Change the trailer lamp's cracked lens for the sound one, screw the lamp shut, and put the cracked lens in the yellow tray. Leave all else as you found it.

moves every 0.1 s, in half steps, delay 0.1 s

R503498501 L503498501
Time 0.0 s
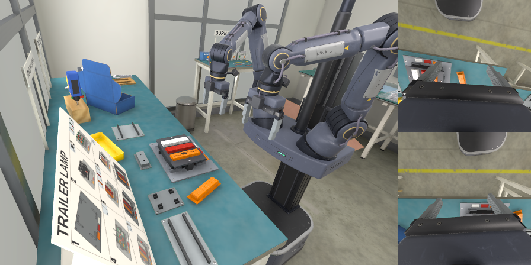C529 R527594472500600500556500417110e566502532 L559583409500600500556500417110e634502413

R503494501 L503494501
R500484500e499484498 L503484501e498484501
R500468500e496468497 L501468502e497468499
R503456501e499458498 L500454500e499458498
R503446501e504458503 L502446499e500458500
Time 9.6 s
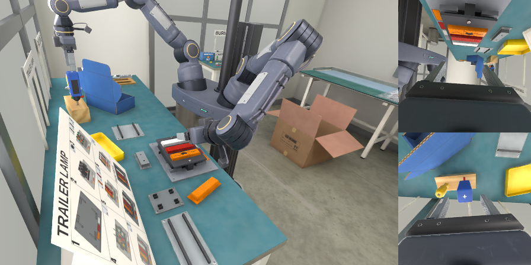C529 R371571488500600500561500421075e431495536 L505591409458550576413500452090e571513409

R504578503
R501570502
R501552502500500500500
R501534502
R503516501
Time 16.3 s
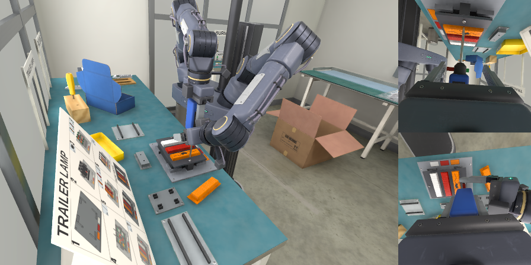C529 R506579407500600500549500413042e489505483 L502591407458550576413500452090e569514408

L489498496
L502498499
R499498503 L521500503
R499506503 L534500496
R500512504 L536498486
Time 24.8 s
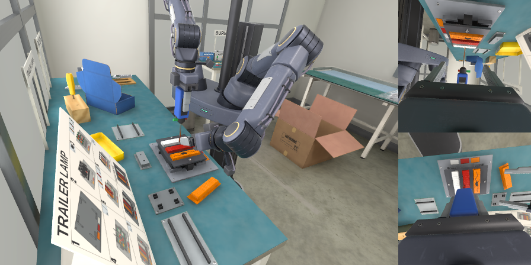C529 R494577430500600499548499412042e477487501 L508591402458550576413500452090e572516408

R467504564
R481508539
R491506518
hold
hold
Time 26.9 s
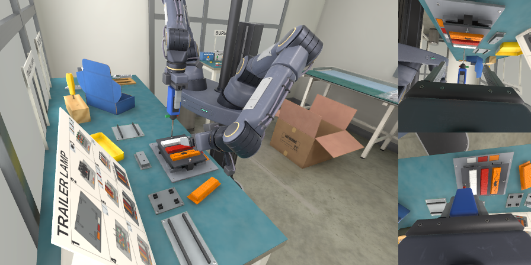C529 R486583444499600500548501412042e473482509 L509592402458550576413500452090e572516408

hold
hold
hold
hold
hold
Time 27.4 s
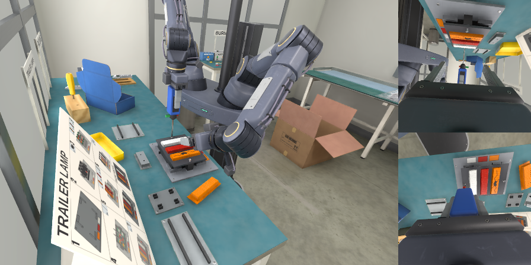C529 R486582444499600501548501412042e473482509 L509592402458550576413500452090e572516408

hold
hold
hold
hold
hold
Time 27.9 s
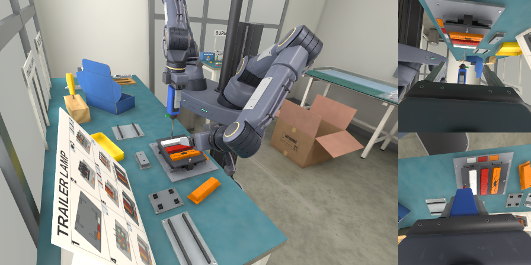C529 R486582444499600501548501412042e473482509 L509592402458550576413500452090e572516408

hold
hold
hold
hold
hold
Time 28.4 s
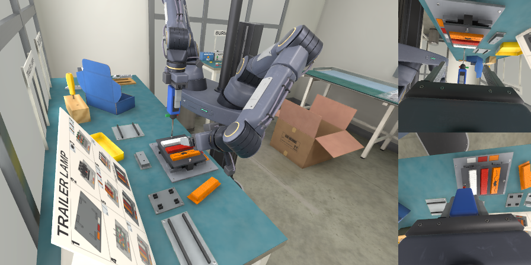C529 R486582444499600501548501412042e473482509 L509592402458550576413500452090e572516408

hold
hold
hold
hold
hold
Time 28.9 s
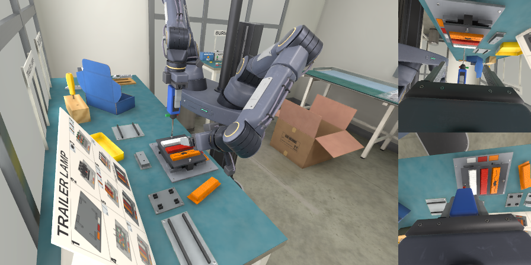C529 R486582444499600501548501412042e473482509 L509592402458550576413500452090e572516408

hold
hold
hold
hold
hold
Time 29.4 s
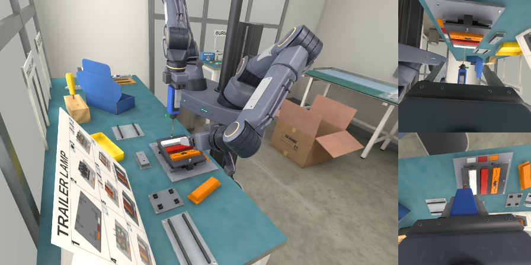C529 R486582444499600501548501412042e473482509 L509592402458550576413500452090e572516408

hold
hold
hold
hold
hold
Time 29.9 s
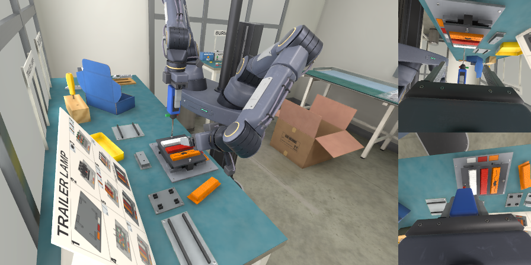C529 R486582444499600501548501412042e473482509 L509592402458550576413500452090e572516408

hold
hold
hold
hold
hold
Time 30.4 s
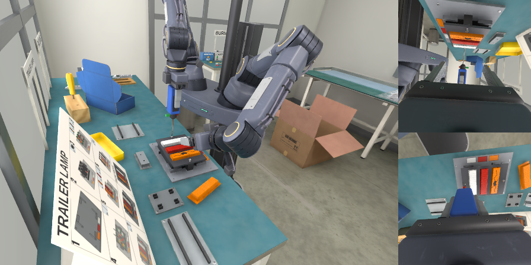C529 R486582444499600501548501412042e473482509 L509592402458550576413500452090e572516408

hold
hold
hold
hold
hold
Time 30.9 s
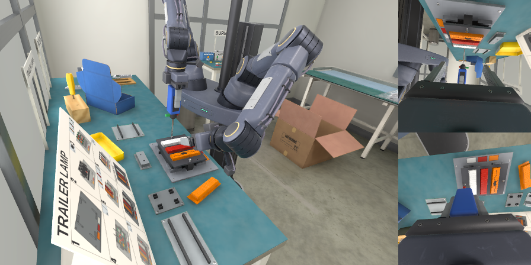C529 R486582444499600501548501412042e473482509 L509592402458550576413500452090e572516408

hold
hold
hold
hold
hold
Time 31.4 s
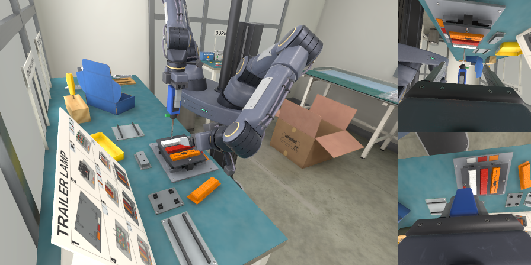C529 R486582444499600500548501412042e473482509 L509592402458550576413500452090e572516408

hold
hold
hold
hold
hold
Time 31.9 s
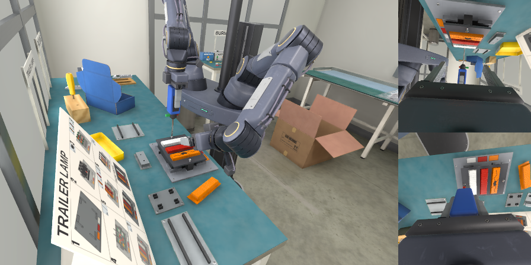C529 R486582444499600500548501412042e473482509 L509592402458550576413500452090e572516408

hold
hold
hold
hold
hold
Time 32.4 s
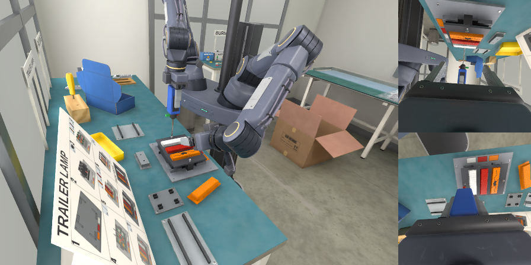C529 R486582444499600500548501412042e473482509 L509592402458550576413500452090e572516408

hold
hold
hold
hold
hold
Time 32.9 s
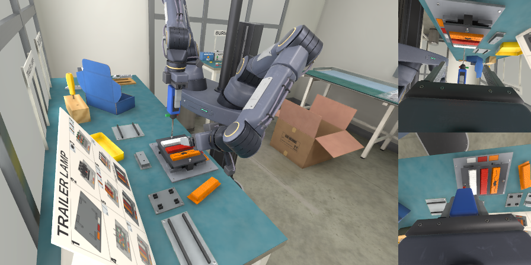C529 R486582444499600500548501412042e473482509 L509592402458550576413500452090e572516408

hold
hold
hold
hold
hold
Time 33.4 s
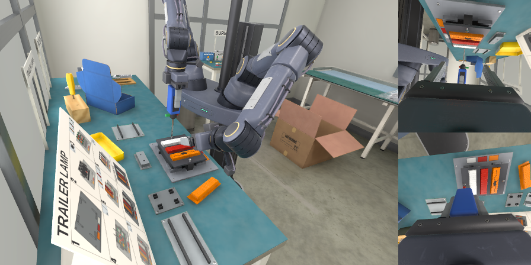C529 R486582444499600500548501412042e473482509 L509592402458550576413500452090e572516408

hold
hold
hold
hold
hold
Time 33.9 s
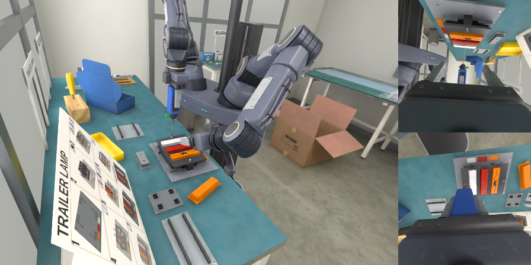C529 R486582444499600500548501412042e473482509 L509592402458550576413500452090e572516408

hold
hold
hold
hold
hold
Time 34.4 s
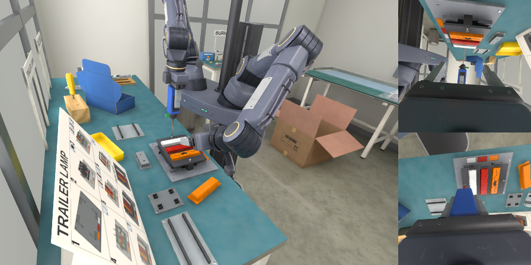C529 R486582444499600500548501412042e473482509 L509592402458550576413500452090e572516408

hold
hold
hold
R500500504 L501508502491500496472
R498480505 L503518501481500489500
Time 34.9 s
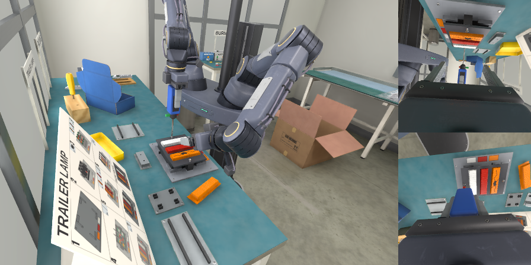C529 R486582444499600500548501412042e473482509 L509592402458550576413500452090e572516408

R488454508 L505524502473502487500
R474440515500498500500 L506526504470500486500
R444454526 L505528502470500484500
R415478536500496500500 L504528500470500484500
R400492542 L504526500470500484500
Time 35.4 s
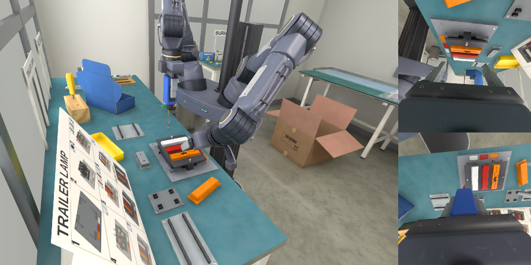C529 R480572447500600500549500413042e470479516 L510598401466571562412500452090e570508412

R396494543500496500500 L507528501470500484500
R396496543500496500500 L507526501470500484500
R396496543500496500500 L506526499470500484500
R398494543500496500500 L506526499470500484500
R396494542500496500500 L506528499470500484500
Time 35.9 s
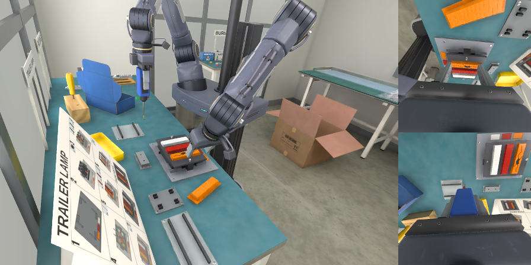C529 R450571458501600500553500415042e458478529 L511607401479590537412499452062e565499418

R396494543500496500500 L504534500471500483500
R396494543500496500500 L504540503472500485500
R396494542501496502500e465514520 L503538505479500490500
R398494543501496502500 L499530507490500494500
R400494542500496500500 L500518504496500497500
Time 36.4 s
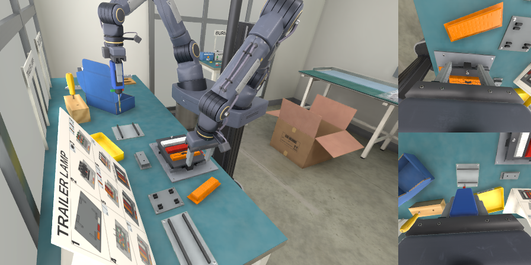C529 R424570468501600501555500417042e451480534 L512615401490598517412499452062e557496420

R400494542498496501500
R398496543500496500500
R396494543500496500500
R399494540500496500500
R400494542
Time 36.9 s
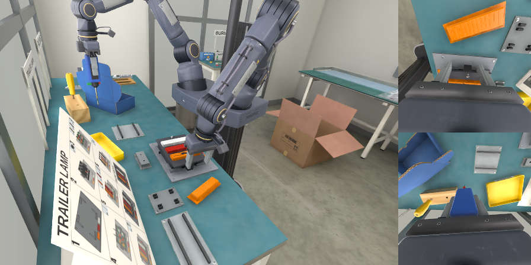C529 R396570479502600501559500419042e442485536 L512618401491598515412500452062e555497420

R404496540501496502500
R414498534
R443508524
R471518513
R493512504498498501500
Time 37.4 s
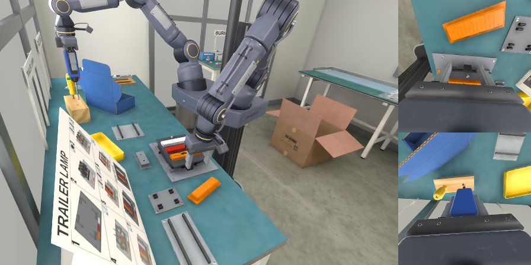C529 R372571488501600501561500421042e431495535 L512618401491598515412500452062e555497420

R501504502
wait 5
R503496501
hold
hold
R503508501501500502500
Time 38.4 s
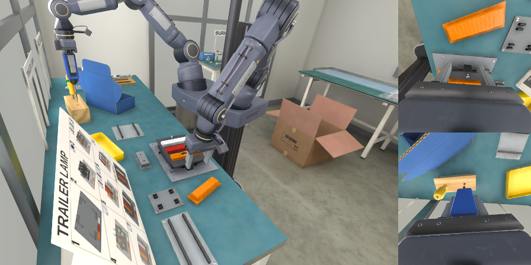C529 R371572488501600500561500421042e431495535 L512618401491598515412500452062e555497420

R503518501
R503522501
R501524502
R501532502
R501540502
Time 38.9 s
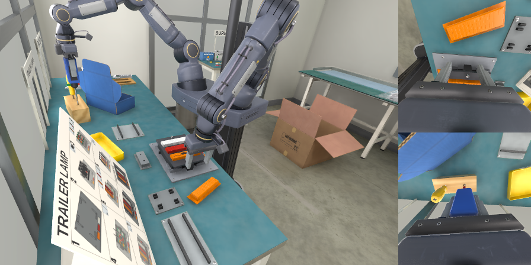C529 R371578488501600501561500421042e430496534 L512618401491598515412500452062e555497420

R503548501
R503550501
R503540501
R503530501500500500523
R503512501
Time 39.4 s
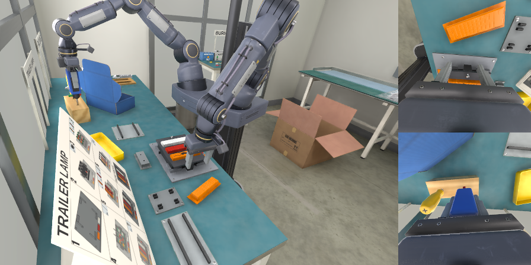C529 R371590488500600501562500421042e427500533 L512618401491598515412500452062e555497420

hold
hold
hold
hold
hold
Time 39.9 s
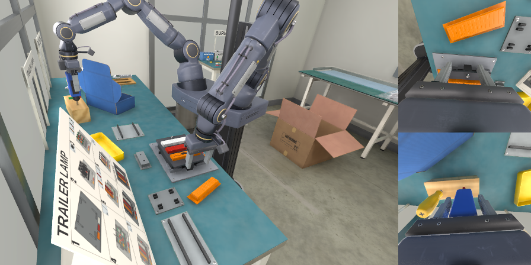C529 R371592488500600501561500421065e427501532 L512618401491598515412500452062e555497420

hold
R501480502500500500510
R501458502
R501432502
R504412503500500500497
R516404501500496500500
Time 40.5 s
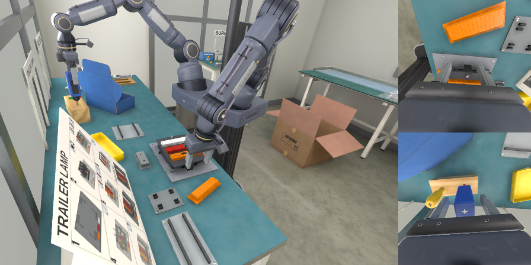C529 R371582488500600501561500421075e429498533 L512618401491598515412500452062e555497420

R532410497498490501500
R564444494498480501500
R593482489496470500500
R603512482496466500500
R598528477496466500500
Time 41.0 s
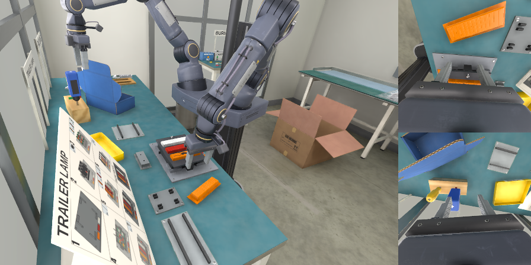C529 R386567486500600498574499433062e439487540 L512618401491598515412500452062e555497420

R597540471496466500500
R592544469496466500500
R591544467496466500500
R593544466496466500500
R594544468494466501500
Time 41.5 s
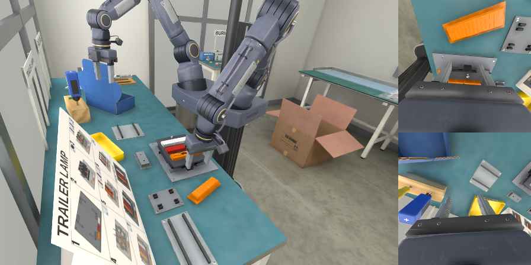C529 R414580477500600494593498463062e445482541 L512618401491598515412500452062e555497420

R594544468494466501500
R594544468496466500500
R594544468496466500500
R592542469496466500500e496512466
R593540471494466501500e496514462 Le492498502
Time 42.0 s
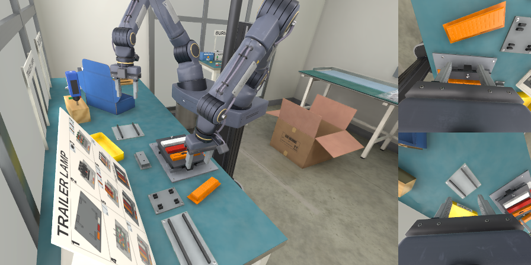C529 R437591469502600490600497491062e446482536 L512618401491598515412500452062e555497420

R593542471494466501500e502514452
R595542470496466500500
R593540471496466500500
R595540470496466500500
R593540471494468501500
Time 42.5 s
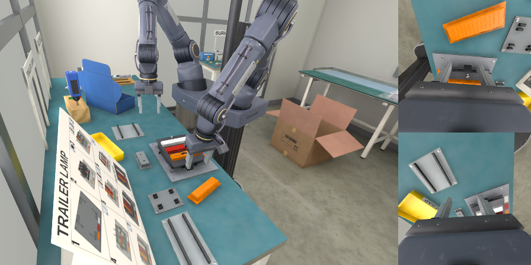C529 R464603460505599487597498526062e449487519 L512618401491598515412500452062e555497420

R591542472494468501500
R579542475496470500500
R565542478497476499500
R540538482497486499500
R519532488
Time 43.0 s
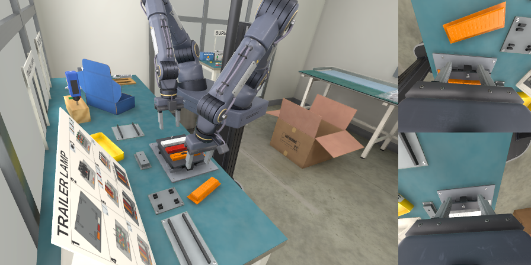C529 R483614453508599486588500548062e456492504 L512618401491598515412500452062e555497420

R505518497
R501506502
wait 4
R499498503
R497498504
hold
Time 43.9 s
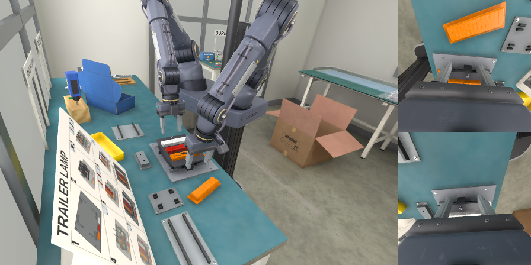C529 R484618452509599485588500548062e458495500 L512618401491598515412500452062e555497420

hold
hold
R502514499 L499512507
R503526496 L496524511
R505526493 L494526514
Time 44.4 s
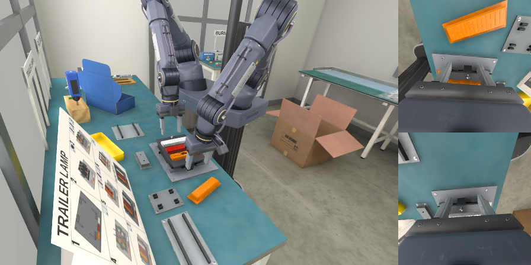C529 R484620452509598485588500548062e458497498 L512621402491598515412500452062e553498419

R507518492 L492516515
R508510489 L494508519
R507502487 L493502517
L495498512
R504496498 L497496508
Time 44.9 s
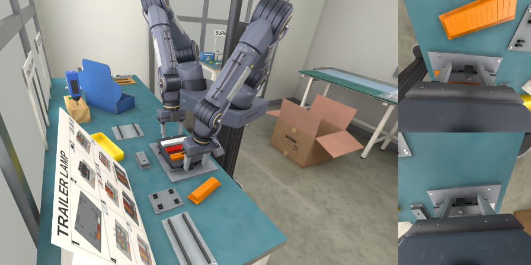C529 R486623449508599486588500548062e460499495 L510623405491599515412499452062e551499419

R504488498 L497488508
R504478496 L497478508
R503472496 L497472508
R503474496 L497476508
R503482496 L497484508
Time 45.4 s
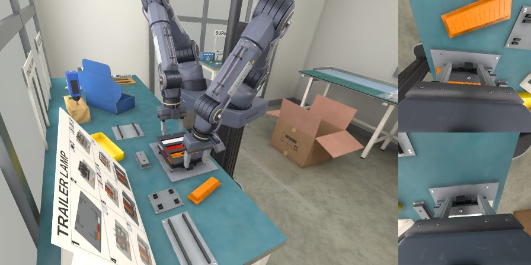C529 R486619449508599486588500548062e459498497 L510619405491599514412499452062e552497421

hold
hold
hold
R502480499 L496482509
R499466503497502499500 L488466513
R481468521497508499500 L463468525501508502500
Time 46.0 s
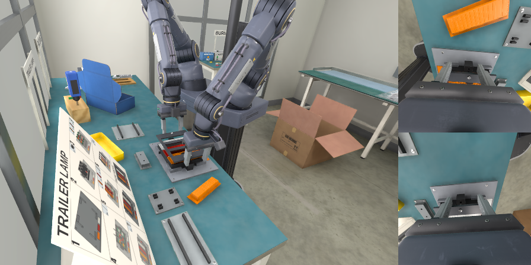C529 R486617449508599486588500548062e459496499 L510617405492599515412500452062e553495422

R464478539497514499500 L435480540503516501500
R451488549497518499500 L414490548502520499500
R447494554497520499500 L408496553502520499500
R447498554497520499500 L406498554501520502500
R448498553497520499500 L409498555501522502500
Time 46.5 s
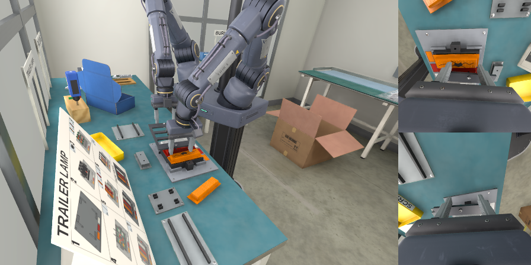C529 R474613461506599485594500535062e454488511 L492612414494599516406500465062e541496425

R447496554498522501500 L405498557501522502500
R446496552498522501500 L405498557501522502500
R447498549497520499500 L407498556503520501500
R447498549497520499500 L408498558503520501500e429528523
R447496549497520499500 L409498559501522502500
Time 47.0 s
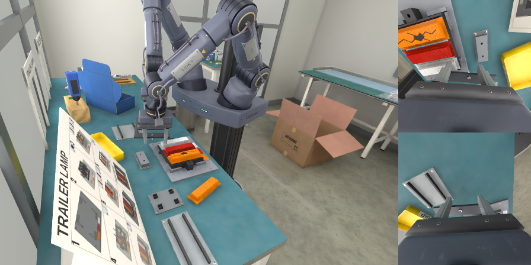C529 R459613476502599484599500516062e451485522 L467612426498599517401500484062e524502429

R447498549497520499500 L407498560501522502500
R447506547500520500500 L411506559501520502500
R453516540500518500500 L418518555501518502500
R470538524497512499500 L446540539503512501500
R487556509497506499500 L474556524504506503500
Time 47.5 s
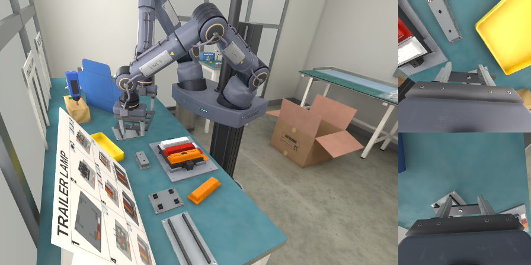C529 R446615488500599484600500499062e447484528 L446614437501599516400501501062e509510435

R496554497 L493556513
R502540495 L500542509
R502530495 L501530511
R502522495 L500522509
R502510495 L500512509
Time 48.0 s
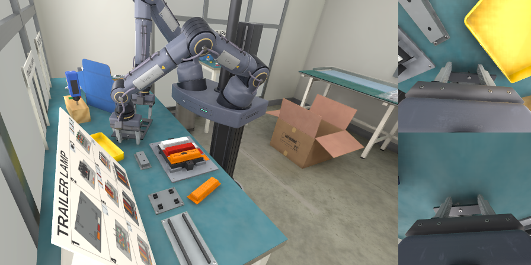C529 R444627490499599484600500496062e446492514 L443627439501599517400500504062e503520435

hold
hold
hold
L501498497
L501494488
R503500496 L501478484
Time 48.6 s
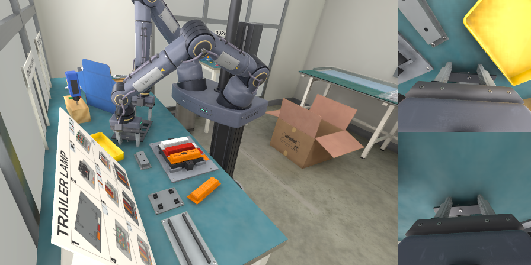C529 R444629490499599484600500496062e446493512 L442628439501599517400500504062e503521434

L501458484500498500497
L512446483500490500497
L520446478499482498500
L530462471498472496500
L537480470498466496500
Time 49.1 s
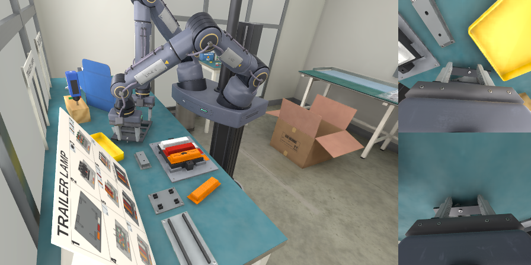C529 R444629489500599483600500496062e446493512 L444618434499599517400500497059e508514433

L538490469501464497500
L538492469501462497500
L540492469498462496500
L537490470498464496500
L537490468498464496500
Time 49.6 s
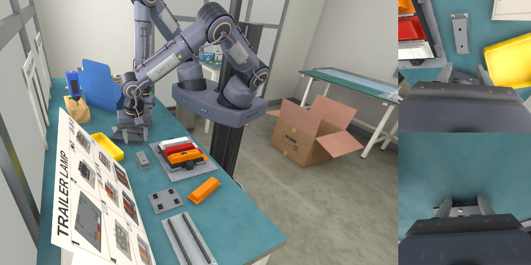C529 R444629489500599483600500496062e445493512 L455615425497599515408503460059e517506431

L537492468498464496500
L538492469498464496500
L538492469498464496500
L538490469498464496500
L538492469498462496500
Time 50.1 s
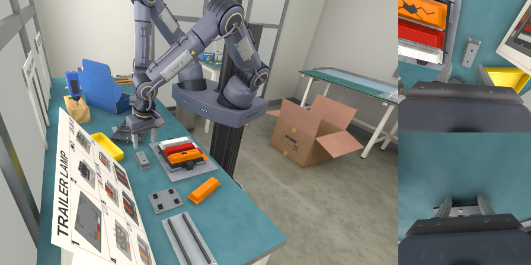C529 R444629489500599483600500496062e445493512 L464613417495599513425505434059e522502430

R503498510 L538490469499462498500
R503494519 L539490471501464497500
R501478520 L538490469500464496500e512488505
R503460514500502500477 L538492469498464496500
R514446493500508500500 L539492471498464496500
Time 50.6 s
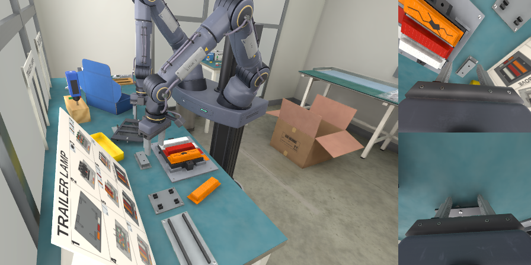C529 R444626492500599483600500496062e446490519 L475611407494599510456506411059e528497431

R530444471502514499500 L539492471498464496500
R545460443504522498500 L541494470498464496500
R557476422505528497500e545492457 L542496472498462496500
R564484414505532497500e548502444 L542498472498462496500
R564486414505534497500e549506446 L542496472498464496500
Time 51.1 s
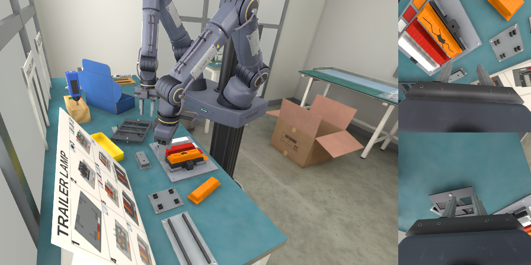C529 R455615479498599486597499477039e457484515 L486609399494600506489506401059e531494431

R561486417503532496500e548508449 L542498477499464498500
R561486417503530496500e545510452 L543500478499464498500
R562484415504532496500 L545502477498462496500
R562486415505532497500 L545504477498464496500
R562486415504532498500 L545504477498464496500
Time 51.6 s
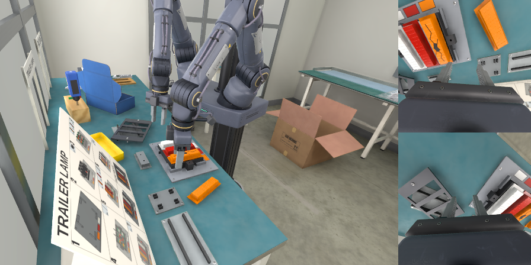C529 R470612458497600491588498452039e468486505 L496609393495600504520505402059e534493431

R561486417503532496500 L546502479500464496500
R560484416503532496500 L544502480500462496500
R559486417503530496500 L543504478498464496500
R562486415504532496500 L545504477498462496500
R561486417505532497500 L546504479498462496500
